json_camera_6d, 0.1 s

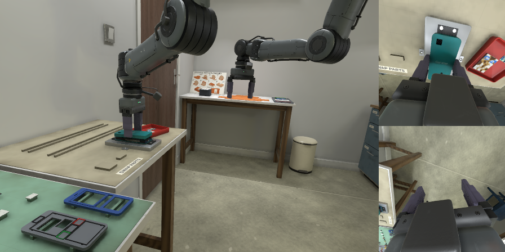R 234 -140 1042, -4 97 24, 97 -2 26, 94. L -201 19 808, -4 97 24, 27 -22 94, 58. Base. Camera 268, 4 -97 -24
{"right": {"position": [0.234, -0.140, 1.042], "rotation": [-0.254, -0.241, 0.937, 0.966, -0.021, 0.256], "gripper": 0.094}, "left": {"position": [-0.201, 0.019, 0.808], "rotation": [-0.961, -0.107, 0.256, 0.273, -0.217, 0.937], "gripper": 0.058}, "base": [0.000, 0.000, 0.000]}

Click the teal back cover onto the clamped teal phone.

{"right": {"position": [0.234, -0.140, 1.042], "rotation": [-0.254, -0.241, 0.937, 0.966, -0.021, 0.256], "gripper": 0.094}, "left": {"position": [-0.201, 0.021, 0.808], "rotation": [-0.963, -0.145, 0.229, 0.257, -0.221, 0.941], "gripper": 0.048}, "base": [0.000, 0.000, 0.000]}
